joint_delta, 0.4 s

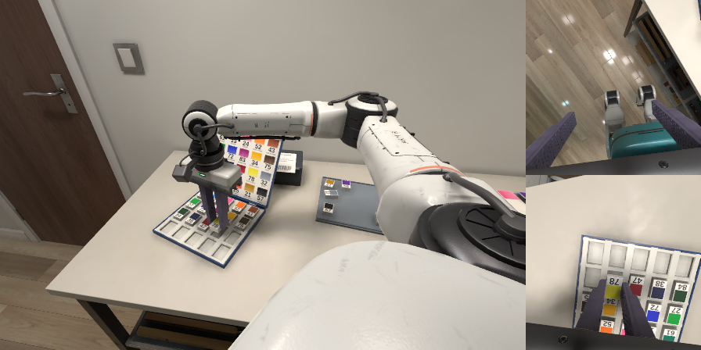R joints 87 65 -88 102 -91 90 -60, 449 -348 50, -1 0 -100, 99 13 -1, 25. L joints 139 32 -91 111 -42 98 -99, 288 100 318, 0 0 -100, 0 -100 0, 128. Torso joints 291. Base. Head -55 35. Camera 121 -72 477, 47 -67 -57, -82 -57 0

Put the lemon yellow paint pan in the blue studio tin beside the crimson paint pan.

R482499494498488480500495 E500500
